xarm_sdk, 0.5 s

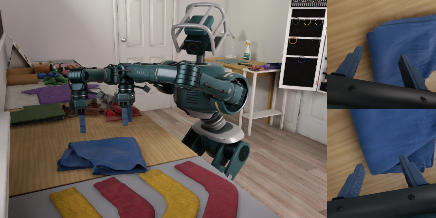R 601 -64 900, 4 11 -99, 35 93 12, 63. L 430 -1 912, 7 14 -99, 69 71 15, 65. Base. Camera 1015 1023 1337, -57 -76 -30, -80 60 1
right.set_servo_cartesian([601.4, -64.3, 900.0, 173.1, -0.1, 159.6])
right.set_gripper_position(485)
left.set_servo_cartesian([430.2, -1.4, 912.5, 171.4, -2.8, 136.3])
left.set_gripper_position(502)
base.move(0.0, 0.0, 0.0)

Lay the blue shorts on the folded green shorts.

right.set_servo_cartesian([609.8, -79.6, 885.3, 170.9, -0.4, 159.7])
right.set_gripper_position(551)
left.set_servo_cartesian([431.8, -9.9, 887.8, 169.3, -0.7, 157.5])
left.set_gripper_position(552)
base.move(0.0, 0.1, 0.0)
